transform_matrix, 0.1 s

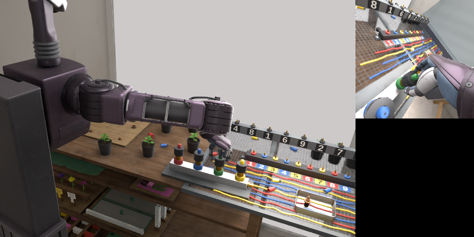R 455 -371 114, 0 1 -100, 48 -88 -1, 28, tips 13 11 104, 12 68 106, 5 36 62, -9 34 56, -18 32 50. Base. Camera -481 -747 773, 76 46 -45, 54 -84 5
matrix: 0.877 0.480 0.004 0.455 0.480 -0.877 0.008 -0.371 0.008 -0.005 -1.000 0.114; gripper: 0.028; thumb: 0.013 0.011 0.104; index: 0.012 0.068 0.106; middle: 0.005 0.036 0.062; ring: -0.009 0.034 0.056; little: -0.018 0.032 0.050
base: 0.000 0.000 0.000

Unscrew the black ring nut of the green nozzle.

matrix: 0.993 0.121 -0.006 0.454 0.121 -0.993 0.004 -0.371 -0.005 -0.004 -1.000 0.114; thumb: 0.013 0.011 0.105; index: 0.012 0.067 0.106
